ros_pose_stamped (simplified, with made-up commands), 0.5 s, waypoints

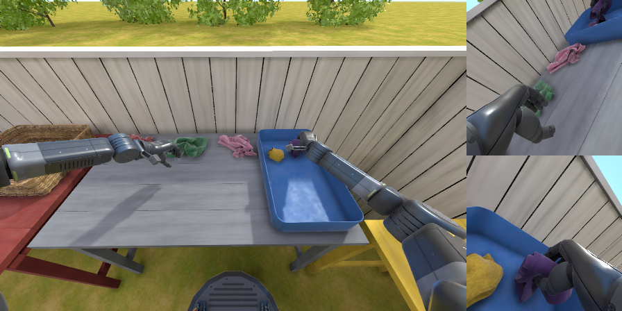R 694 -336 861, 48 -9 -87, 86 -16 49, 20, tips 15 28 125, 21 63 125, 4 63 125, -12 58 122, -28 59 109. L 558 261 891, 15 -8 -99, -87 46 -17, 40, tips 15 -19 125, 21 -74 126, 4 -75 126, -12 -75 122, -28 -77 109. Base. Head 0 43. Camera 95 0 1387, 70 0 -71, 0 -100 0
right_pose: {position: {x: 0.6940, y: -0.3364, z: 0.8614}, orientation: {x: 0.743, y: 0.620, z: 0.161, w: 0.192}}
right_gripper: {position: 0.0203}
right_thumb: {thumb_x: 0.0153, thumb_y: 0.0277, thumb_z: 0.1247}
right_index: {index_x: 0.0210, index_y: 0.0635, index_z: 0.1253}
right_middle: {middle_x: 0.0040, middle_y: 0.0626, middle_z: 0.1250}
right_ring: {ring_x: -0.0125, ring_y: 0.0577, ring_z: 0.1216}
right_little: {little_x: -0.0279, little_y: 0.0590, little_z: 0.1092}
left_pose: {position: {x: 0.5584, y: 0.2607, z: 0.8914}, orientation: {x: -0.514, y: 0.854, z: -0.073, w: 0.045}}
left_gripper: {position: 0.0404}
left_thumb: {thumb_x: 0.0152, thumb_y: -0.0192, thumb_z: 0.1247}
left_index: {index_x: 0.0211, index_y: -0.0743, index_z: 0.1256}
left_middle: {middle_x: 0.0039, middle_y: -0.0748, middle_z: 0.1257}
left_ring: {ring_x: -0.0122, ring_y: -0.0750, ring_z: 0.1220}
left_little: {little_x: -0.0275, little_y: -0.0769, little_z: 0.1095}
base: {forward: 0.0000, left: 0.0000, turn_left: 0.000}
head: {pan: 0.000, tilt: 0.750}

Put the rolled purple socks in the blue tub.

right_pose: {position: {x: 0.6626, y: -0.3319, z: 0.8410}, orientation: {x: 0.753, y: 0.628, z: 0.128, w: 0.152}}
right_gripper: {position: 0.0180}
right_thumb: {thumb_x: 0.0154, thumb_y: 0.0289, thumb_z: 0.1245}
right_index: {index_x: 0.0210, index_y: 0.0630, index_z: 0.1250}
right_middle: {middle_x: 0.0040, middle_y: 0.0628, middle_z: 0.1242}
right_ring: {ring_x: -0.0124, ring_y: 0.0573, ring_z: 0.1211}
right_little: {little_x: -0.0279, little_y: 0.0595, little_z: 0.1093}
left_pose: {position: {x: 0.5584, y: 0.2606, z: 0.8914}, orientation: {x: -0.514, y: 0.853, z: -0.074, w: 0.045}}
left_gripper: {position: 0.0407}
left_thumb: {thumb_x: 0.0151, thumb_y: -0.0193, thumb_z: 0.1248}
left_index: {index_x: 0.0211, index_y: -0.0748, index_z: 0.1257}
left_middle: {middle_x: 0.0038, middle_y: -0.0747, middle_z: 0.1257}
left_ring: {ring_x: -0.0121, ring_y: -0.0751, ring_z: 0.1220}
left_little: {little_x: -0.0272, little_y: -0.0764, little_z: 0.1095}
base: {forward: 0.0000, left: 0.0001, turn_left: 0.000}
